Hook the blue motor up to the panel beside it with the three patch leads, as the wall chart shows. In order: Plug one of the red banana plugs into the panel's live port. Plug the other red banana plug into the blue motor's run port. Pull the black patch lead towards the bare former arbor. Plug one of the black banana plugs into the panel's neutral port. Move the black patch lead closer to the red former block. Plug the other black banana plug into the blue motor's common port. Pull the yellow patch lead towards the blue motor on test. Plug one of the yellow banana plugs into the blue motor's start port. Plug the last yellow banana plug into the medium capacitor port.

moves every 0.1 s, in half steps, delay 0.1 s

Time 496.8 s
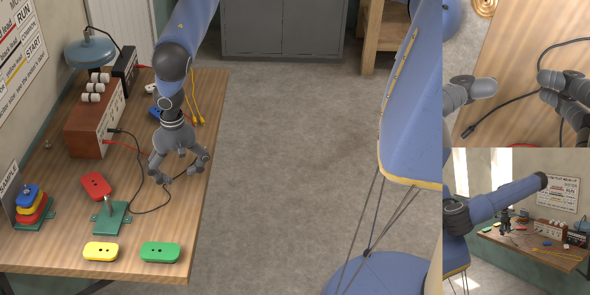C539 R464748523500600500403500474047t500467659i515532660m485542675e503623617

R503496500t500507500i500496500m500498494
R507484516500504500500i500489500m500488483
R512472533500508500500
R521470554500514500500t500501499i500495500m500490490
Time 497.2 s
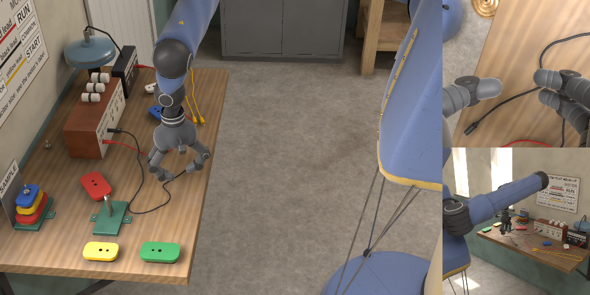C539 R464746526500600500403500477036t500473659i515526660m485536666e504622619

R527476570501520499500i500497500m500490497e523492569
R528484580501522499500m500488500e529492577
R530490582501524499500t500504501m500495500e531498580
R528494580501524499500m500495500e533502579
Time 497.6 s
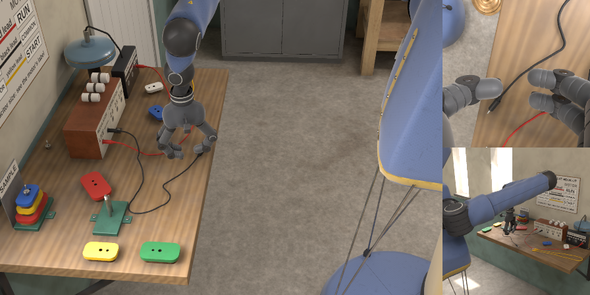C539 R469742539500600500401500489029t500473658i515522660m485526660e509619634

R527496576501520499500t500504499i500496499m500498499e533502573
R522498559501512499500t500501500i500499500
R516502537t500502498i500497499m500497499
R507502516t500500501i500502500m500499500
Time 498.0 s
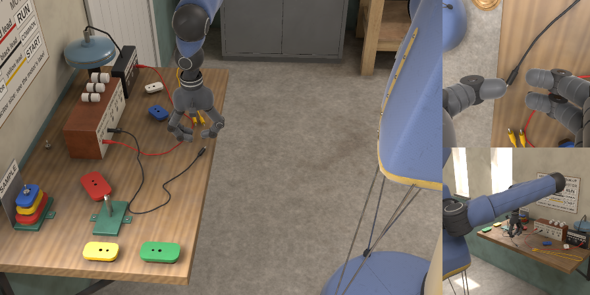C539 R475742557500600500400500504021t500477658i515519660m485522660e516619650

hold
hold
hold
R501524499500504500500
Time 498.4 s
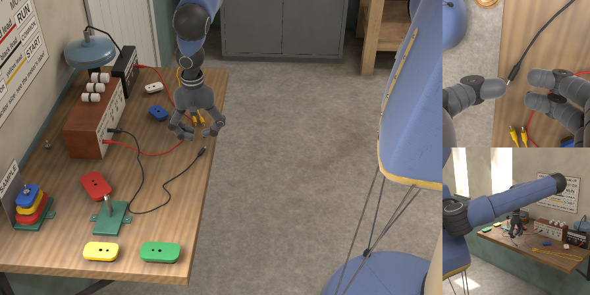C539 R475742558500600500400500504021t500477659i515521660m485521660e517620651

R501552501500508500500
R501564501500508500500e492544500
R500558500
R501546499501502501500
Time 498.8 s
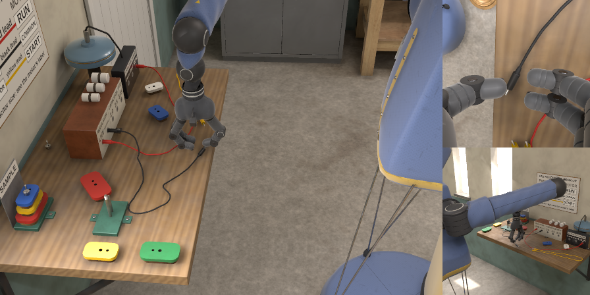C539 R475753559501600500400501509021t500477659i515521660m485521660e516626651

R501532499
R503524497
R503518497
R501508499
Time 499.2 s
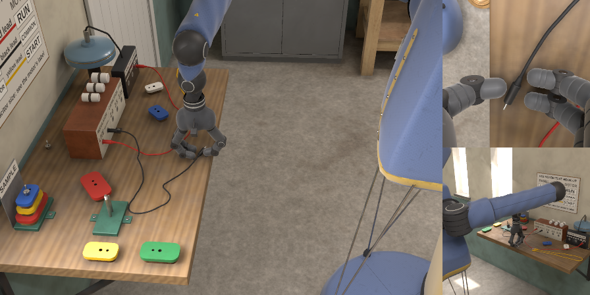C539 R475761559500600500400500509021t500477659i515521660m485521660e514632650

hold
Ri500500501
Rm500501501
Rt500504500i500497501m500497501
Rt500505500i500496501m500496501
R501502499500500500500i500495500m500495500
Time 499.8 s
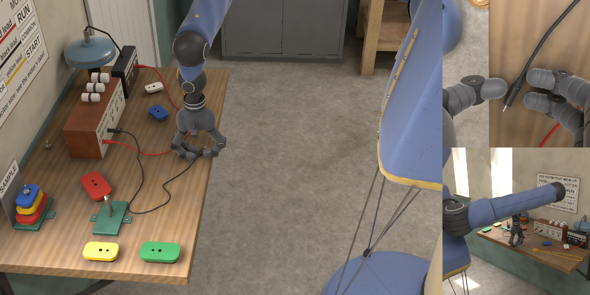C539 R475761559500600500400500509018t500479659i515520660m485520660e514633650

Rt500504500i500495500m500495500
Ri500495500m500495500
Rt500503500m500496500
R501502499t500503500i500496500m500496500
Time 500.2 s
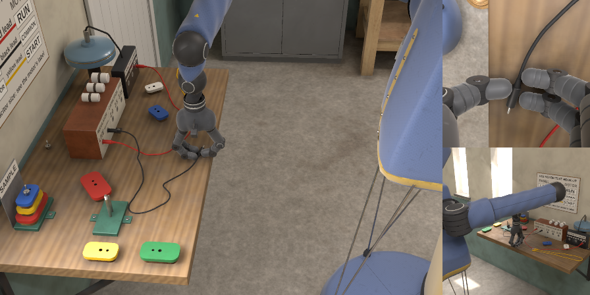C539 R475761559500600500400500509008t500484658i515514660m485514660e514633651

Rt500499500i500496500m500496500
Ri500496500m500501500
Rt500498500i500495500
hold
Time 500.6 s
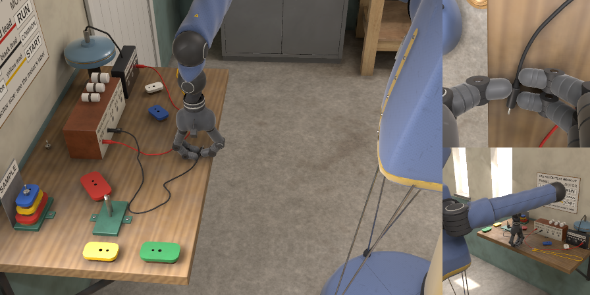C539 R475761559500600500400500509006t500483658i515511659m485512659e514633651

Ri500496501m500501501
Ri500496501
Ri500496501
Rt500501500i500500501
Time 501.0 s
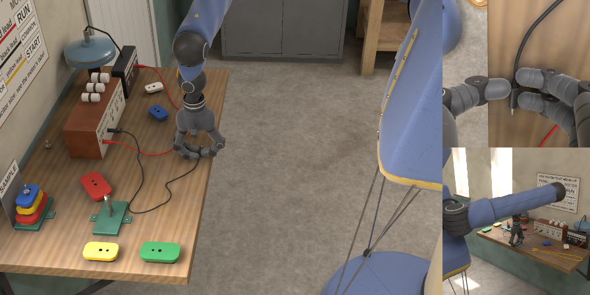C539 R475761559500600500400500509006t500482658i515508660m485513660e514633651

Rt500507497i500496498m500495498
Rt500514493i500491494m500490495
Rt500518490i500487492m500486493
hold
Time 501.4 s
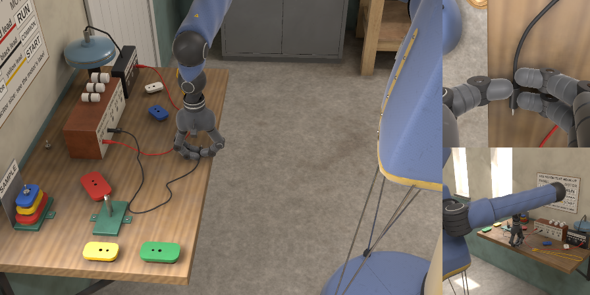C539 R475761559500600500400500509002t500485657i515508659m485512659e514633651

hold
hold
R501494499i500486492
R501484499
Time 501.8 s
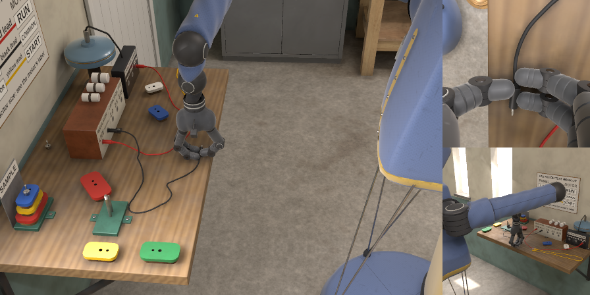C539 R475761559500600500400500509001t500486657i515508659m485512659e514633651

R501472499t500514492i500487493e504482504
R503462497t500511494i500490495m500490495e504476502
R503454497i500490495e506474503
R501452499e507474504
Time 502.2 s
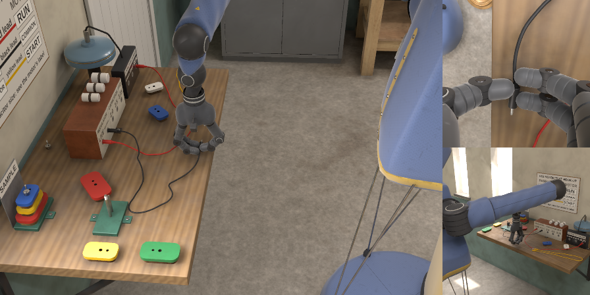C539 R475755559500600500400500509001t500486658i515507660m485511659e515629651

R500468497e505484506
R502488496e501498501
Re499504499
R501498499
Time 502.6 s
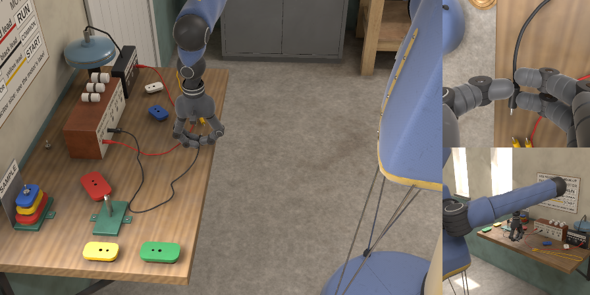C539 R475750559500600500400500509001t500486658i515507660m485511659e516625651

R501496501500498500500
R494482517500490500500
R483464535500478500500
R471458557497460500500e530466538
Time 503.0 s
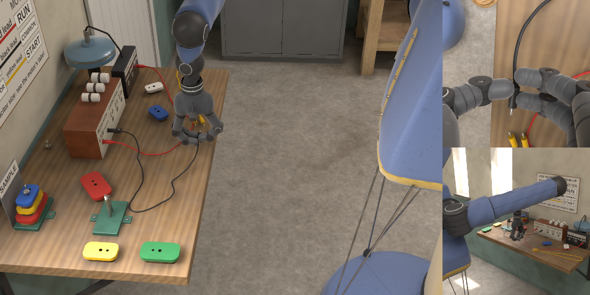C539 R474747562500600500400500503001t500486658i515507660m485511659e517624653

R463462575497446500500t500513493i500489494m500490495e534462539
R459472585500442500500t500514491i500487492m500488494e533468538
R459482588500442500500t500516490i500486491m500487493e530476535
R457490589500442500500t500517489i500485491m500486492e527482532
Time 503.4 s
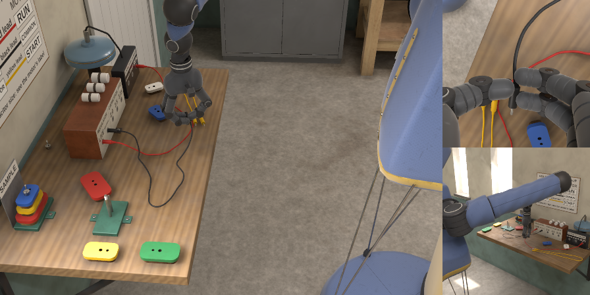C539 R467741576500600499405500469000t500486658i515507660m485511660e524616661

R459494588500440500500e523488528
R459496588500440500500e520488522
R457496589500440500500e516486515
R459498588500442500500e512486510
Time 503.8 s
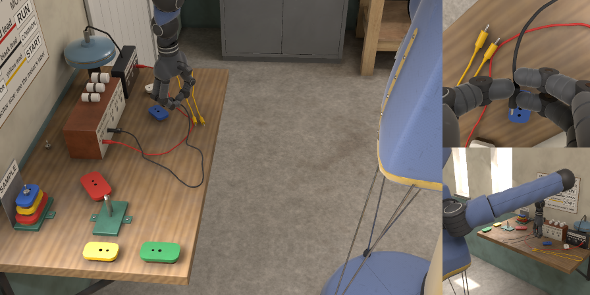C539 R456740599501600499432500427000t500486658i515507660m485511660e529612667

R457498589499442501500e510488507
R457500589499440501500e505496506
R459504588501442501500e502520511
R459512588501450501500e497528508
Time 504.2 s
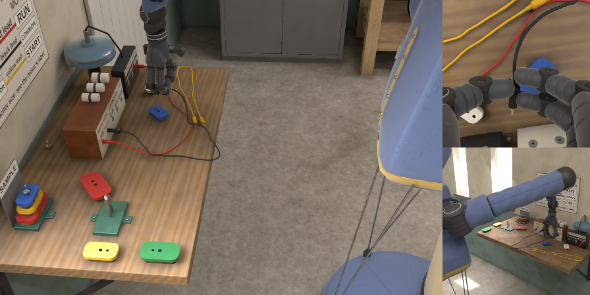C539 R447740617502600498466499406000t500486658i515507660m485511660e532608669

R458522583500460500500e491540505
R448526573501476501500e479558498
R443532562e472554485
R449526536
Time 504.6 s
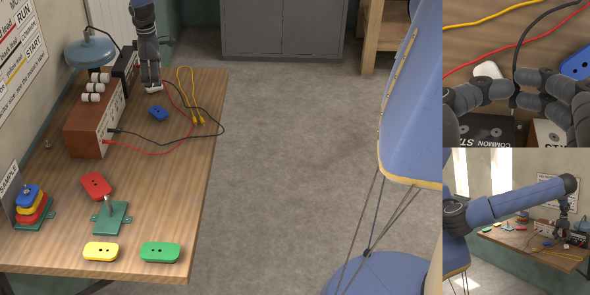C539 R435746638503600499496499400000t500486658i515507661m485511660e531617671

R463516513
R483506502
R496500498t500516490i500486491m500487493
Rt500514492i500487493m500488494
